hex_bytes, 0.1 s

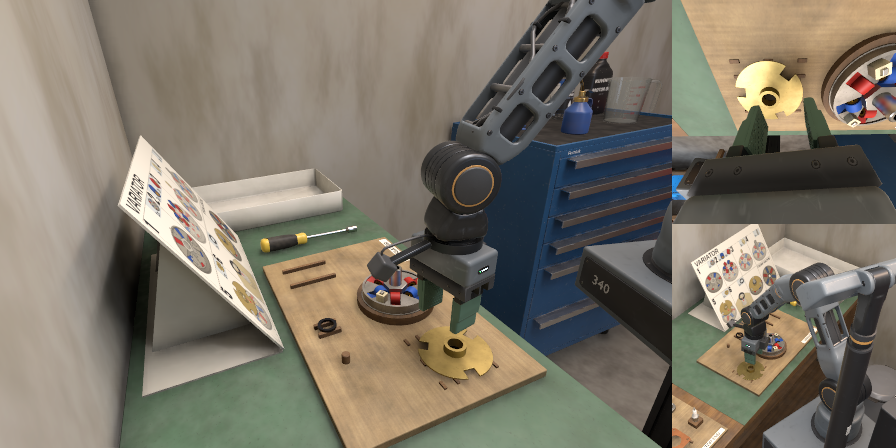R 133 329 418, 0 100 0, -54 -1 84, 46. Camera 403, -2 42 91, 100 5 0

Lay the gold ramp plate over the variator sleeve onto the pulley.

8067C28477FA7FF7DD819
